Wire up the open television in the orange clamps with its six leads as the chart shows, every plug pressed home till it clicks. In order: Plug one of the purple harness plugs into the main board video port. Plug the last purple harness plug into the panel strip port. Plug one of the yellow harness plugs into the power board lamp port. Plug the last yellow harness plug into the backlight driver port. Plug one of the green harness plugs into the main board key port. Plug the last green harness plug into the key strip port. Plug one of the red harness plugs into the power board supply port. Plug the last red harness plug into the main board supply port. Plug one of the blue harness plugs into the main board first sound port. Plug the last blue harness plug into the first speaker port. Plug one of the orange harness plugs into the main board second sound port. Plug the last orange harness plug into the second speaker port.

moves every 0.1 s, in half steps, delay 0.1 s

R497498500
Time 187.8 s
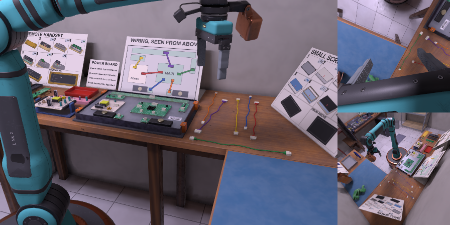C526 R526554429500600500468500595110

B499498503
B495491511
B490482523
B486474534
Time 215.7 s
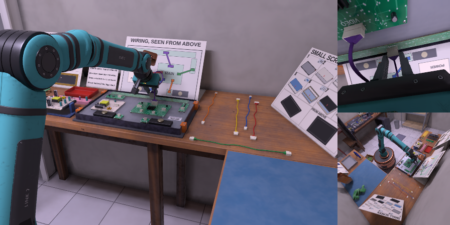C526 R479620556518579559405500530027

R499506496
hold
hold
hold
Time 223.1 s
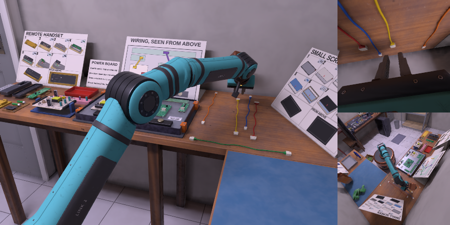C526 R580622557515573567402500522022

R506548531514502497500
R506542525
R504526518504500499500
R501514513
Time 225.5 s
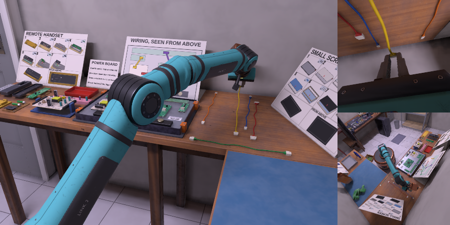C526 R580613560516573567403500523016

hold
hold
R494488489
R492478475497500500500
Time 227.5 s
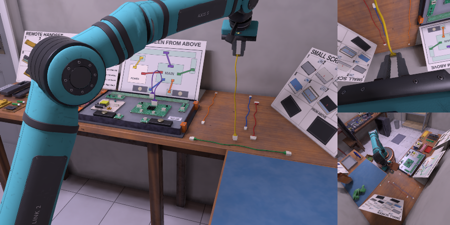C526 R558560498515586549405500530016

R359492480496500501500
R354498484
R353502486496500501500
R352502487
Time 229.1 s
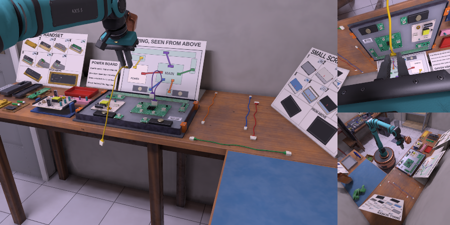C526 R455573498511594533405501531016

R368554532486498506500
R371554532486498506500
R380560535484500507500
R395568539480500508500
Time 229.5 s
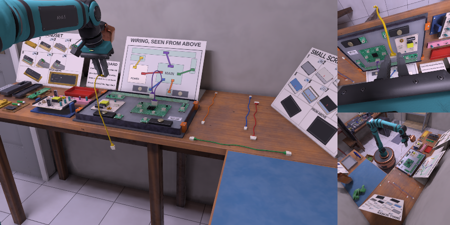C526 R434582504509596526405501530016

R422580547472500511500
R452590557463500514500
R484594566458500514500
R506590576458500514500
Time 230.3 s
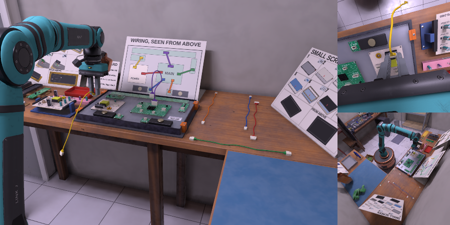C526 R421611527495599486405500530016

R517514554492500503500
R513508535
hold
hold
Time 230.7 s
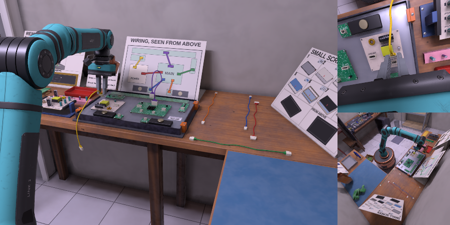C526 R424614539493598479405500530016

R501498499500500500500
R501496499
hold
hold
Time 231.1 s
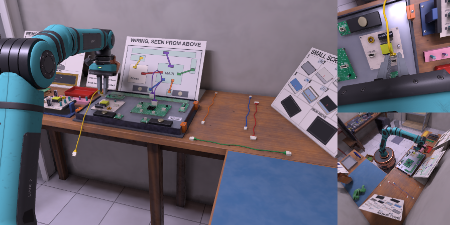C526 R424615540493598479405500530016

hold
hold
hold
hold
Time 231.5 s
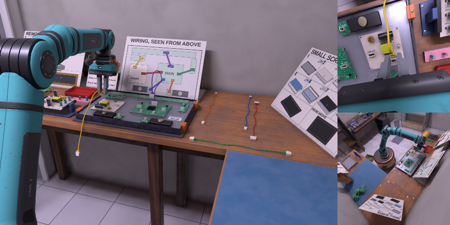C526 R424615540493598479405500530016

R510510510500500500506
R517522523
R521528527
R516524518
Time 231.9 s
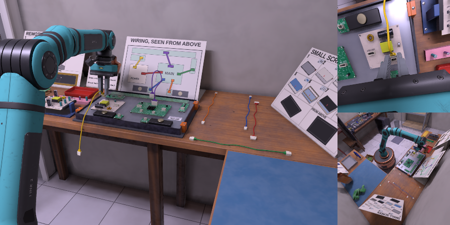C526 R426617543493598479405500530016

R508516508
R503510500
R500504497
R500502494
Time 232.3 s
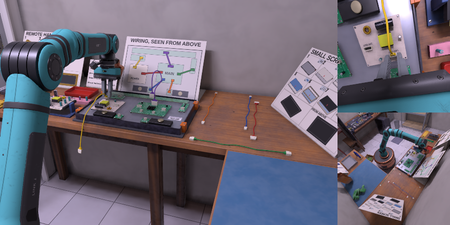C526 R428621545493598479405500530016

R500500494
R500502494500500500506
R501502499
R503502506
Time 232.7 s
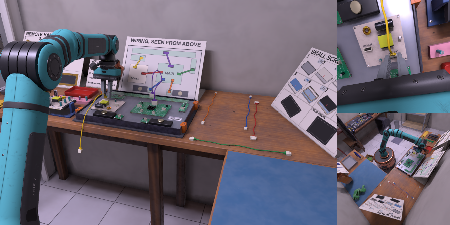C526 R428621544493598479405500530016

R504502510
R506504514
R504508510
R503508506
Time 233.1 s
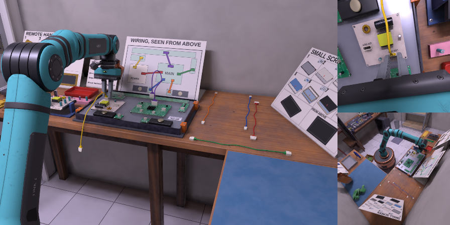C526 R428621546493597478405500530017

R501508501
hold
hold
hold
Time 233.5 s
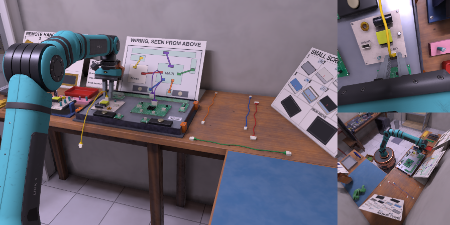C526 R428622546493597479405500530016

hold
hold
hold
R501506499500500500490
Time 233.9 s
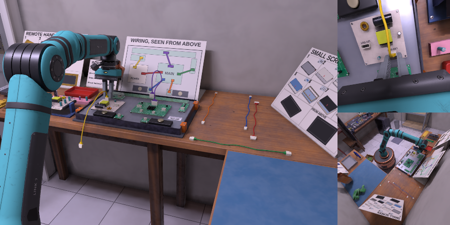C526 R428622546493597479405500530016

R501512499
hold
hold
hold
hold
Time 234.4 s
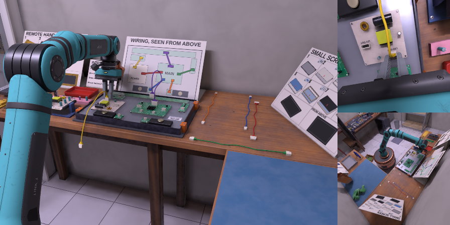C526 R428623546493597478405500530016

R500502500
R500496500
R500494500
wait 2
R501494499503500500517
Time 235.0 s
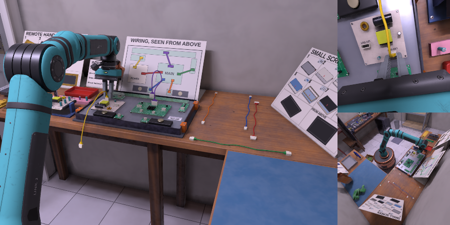C526 R428622546493597478405500530016

hold
hold
hold
R500494497
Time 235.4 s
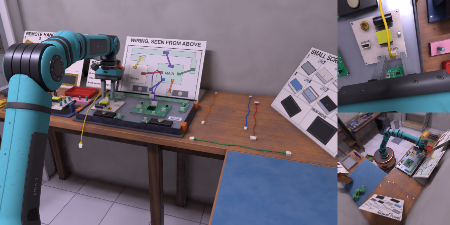C526 R428622547493598479405500530033

R500488497503500500500
R499480493507500499500
R496470482511500497500
R489462460518500493500
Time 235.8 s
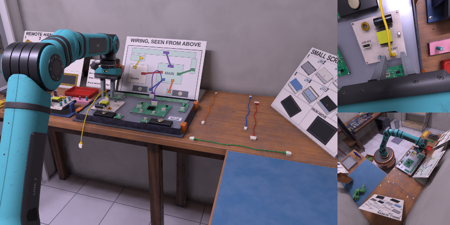C526 R428620546494598482405500530033

R480454435525500492500
R472454409533500490500
R468456391535500490500
R463464378537500489500
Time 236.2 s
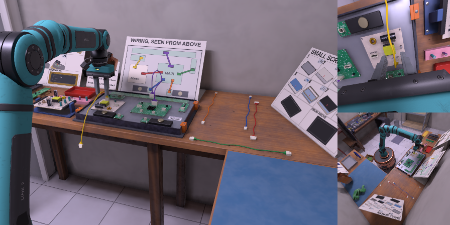C526 R423612532500600500405500530033

R462474371537500489500
R462486368537500489500
R461500370535500490500
R463518378533500490500
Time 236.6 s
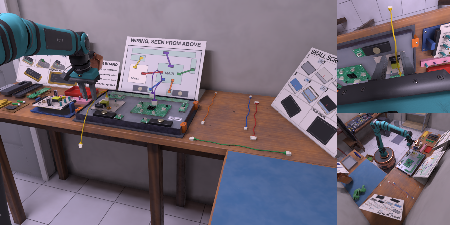C526 R416610508507597523405500530033

R469538392528500492500
R475554415524500493500
R483562438517500494500
R487558459513500496500
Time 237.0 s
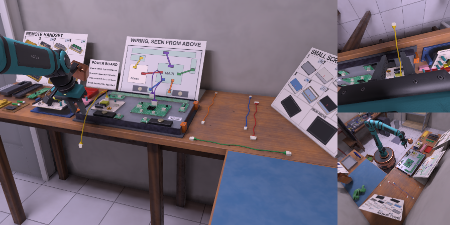C526 R411617493512592537405500531033

R493546476508500497500
R496528484
hold
R499502496
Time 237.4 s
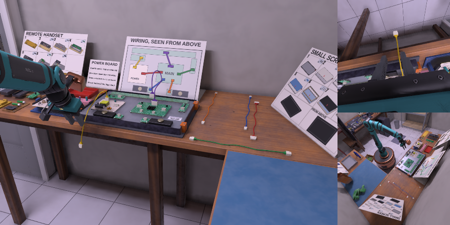C526 R410625489514590542405500531033

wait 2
R501498499
hold
R503498497
R504498496
R504498496
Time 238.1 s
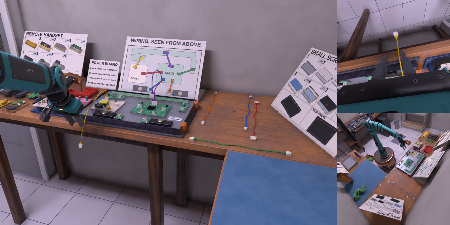C526 R410625489513590541405500531033

hold
R501498499
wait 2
R496516499511504497500
R489532500521510493500
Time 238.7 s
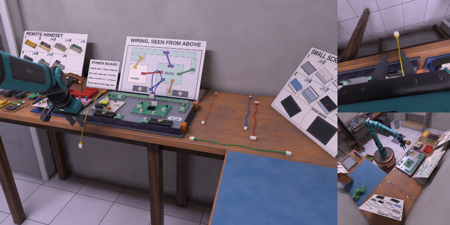C526 R411625489514590542405500531033

R484548501528512489500
R483550503528512489500
R483554503528512489500
R486558506527510490500
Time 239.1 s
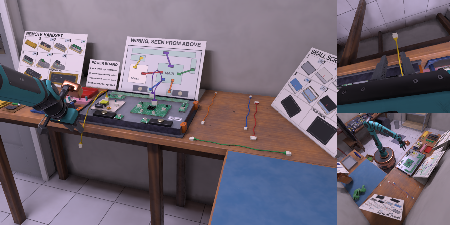C526 R408634489523581554407501538033

R492566511521508493500
R500564520516504496500
R508556525
R511542523
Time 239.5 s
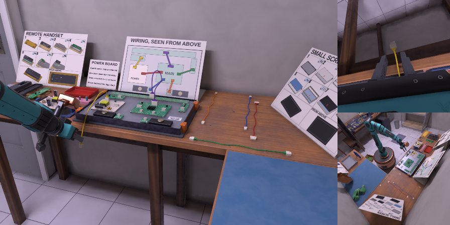C526 R407646492529572563409500542033

R511524520
R507510513
hold
hold
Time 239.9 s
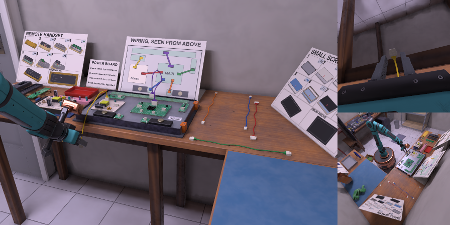C526 R409651496529572563409500542033

hold
hold
hold
R501496499500500500467
hold
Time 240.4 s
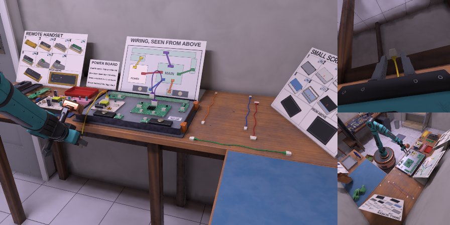C526 R409651496529572563409500542031

hold
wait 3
R499488496
R499470493
R497436486499502501500
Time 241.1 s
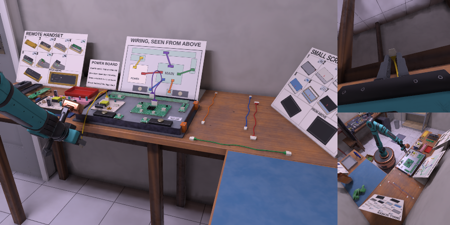C526 R409650496529572563409500542016

R494402480496502501500
R494392477496500501500
R494408480496500501500
R496442487
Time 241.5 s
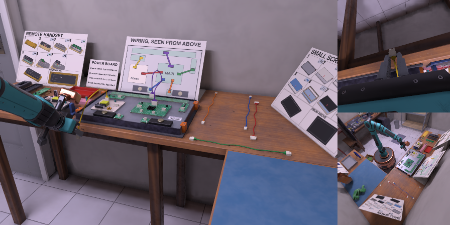C526 R408634493529574561409500542016

R497470494
hold
hold
hold
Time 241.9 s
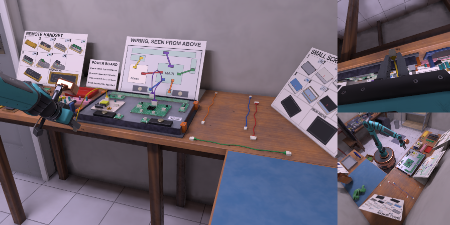C526 R407629492529574560410500543016

R506484500499496501500
R508468503497492503500
R518442510494488503500
R527426521492486503500
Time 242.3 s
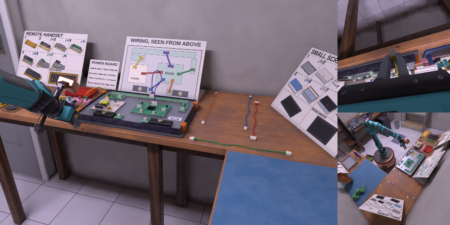C526 R409624493525576560408500539016

R538418544490484504500
R548426568490486504500
R556444593
R561462612496496501500
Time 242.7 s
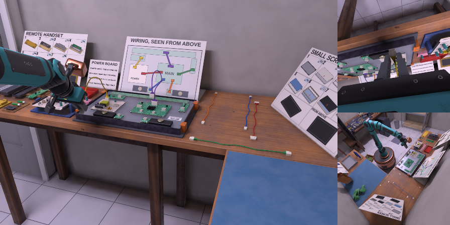C526 R417611504518580557405500531016

R564476623
R565482627497500500500
R564488626
R558494620
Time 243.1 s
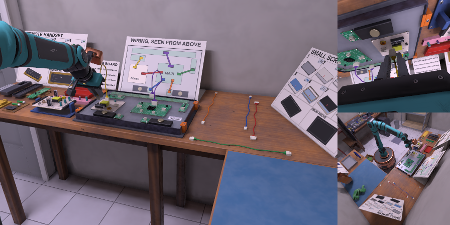C526 R427608524517581555405500531016

R551506613500500500500
R542516605497500500500
R535522592497500500500
R528524576497500500500
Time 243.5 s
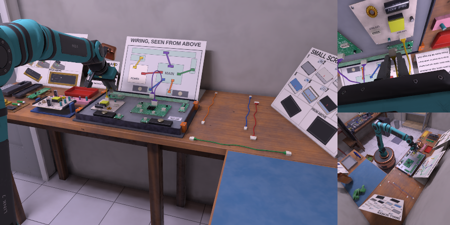C526 R436610544517583554405500531016

R518518555499500501500
R513512535
R506504517
hold
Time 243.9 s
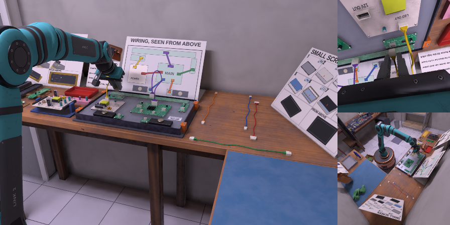C526 R440614555517583553405500531016

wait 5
R500496497
hold
hold
R504508510500500500506
R507520521
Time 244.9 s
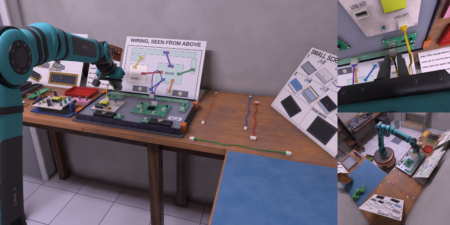C526 R439614555517583553405500531016

R508528523
R507524516
R503514506
R501508501
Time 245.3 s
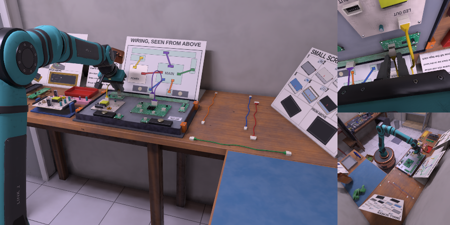C526 R441619559517583553405500531016

R500504500
R501504501
R503502503
R503502503
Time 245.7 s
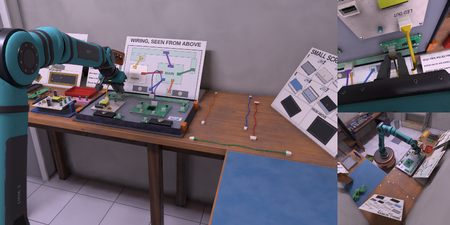C526 R441620559517583553405500531016

R501502496500500500506
R499502490
R497502486
R496504482
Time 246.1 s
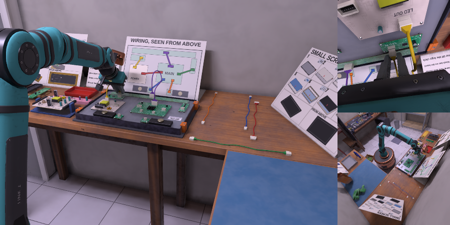C526 R441620559517583553405500531017

R497506486
R499508490
hold
hold
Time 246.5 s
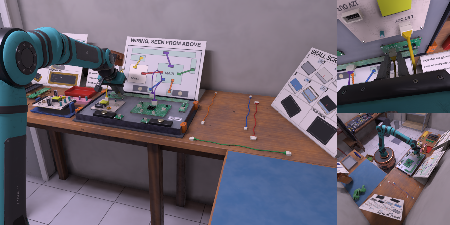C526 R440621558517583553405500531017

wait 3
R500502497
hold
hold
R500508497499500501490
R500510497
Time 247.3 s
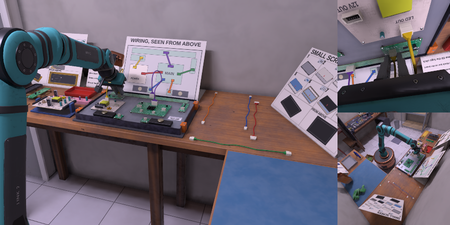C526 R440621558517583553405500531016

R500510497
hold
R500510497
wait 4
R500502497
R500496497
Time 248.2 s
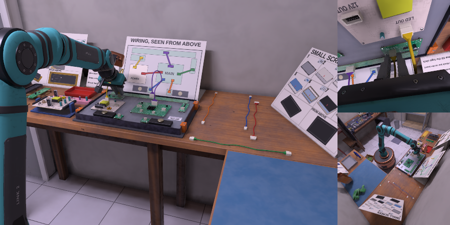C526 R440622558517583553405500531016

R500494497
hold
hold
hold
R500494497501500499514
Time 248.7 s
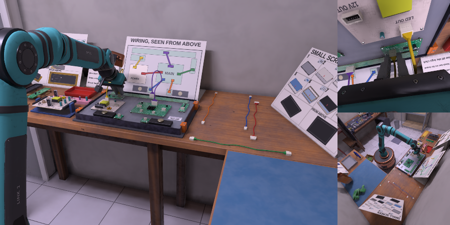C526 R440622558517584552405500531016

R500494497500500500509
hold
hold
R500496497
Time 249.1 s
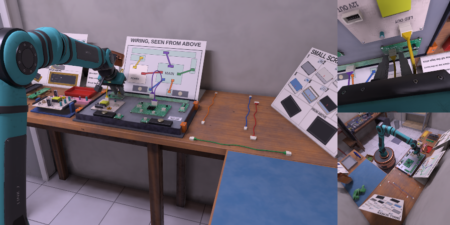C526 R440621558517584552405500531025

R499492490
R497486483
R492476466
R484468448
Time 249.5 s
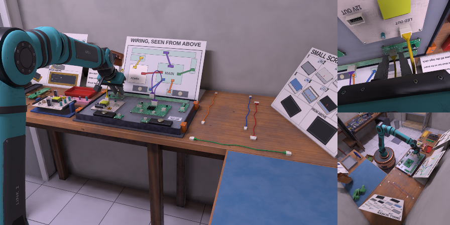C526 R440620555517584552405500531025

R476462419
R468458397
R463460378
R462462366
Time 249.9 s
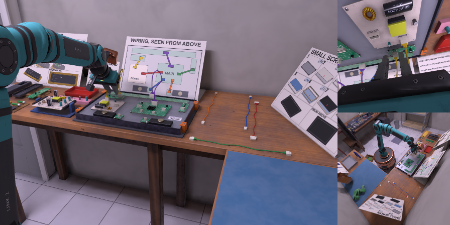C526 R435614541517583553405500531025

R473464363497500500500
R490460366496500501500
R520458376494500503500
R550458385492500503500
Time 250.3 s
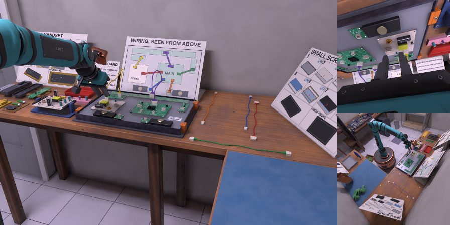C526 R431606515516584551405500530025

R584462405492500503500
R609468422
R629476442496500501500
R640480453
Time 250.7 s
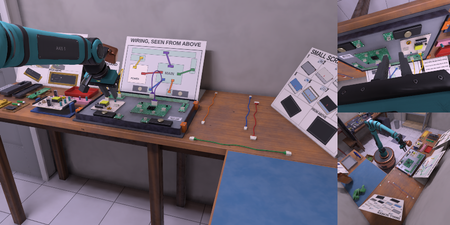C526 R449601499515586548405499530025

R646484462
R650486463
R650486466
R651484468
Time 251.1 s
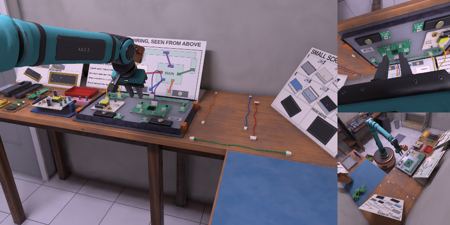C526 R471598493514587548405499530025

R651486468
R651484468
R651488470500504497500
R643488476500506497500
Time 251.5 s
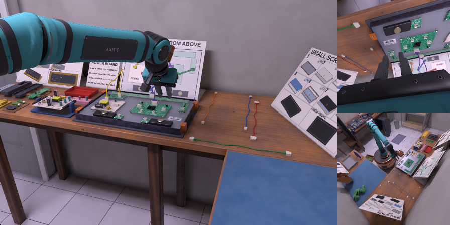C526 R498596488514587548405499530025

R599492486
R548496494500504500500
hold
hold
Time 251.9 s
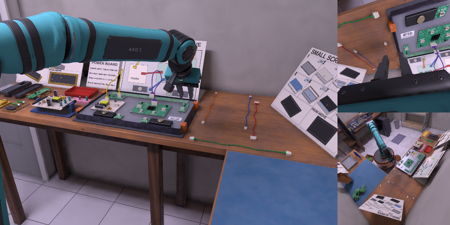C526 R514595485516587548405499533025

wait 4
R497496500
hold
R497498500
hold
hold
R551496503501510499500
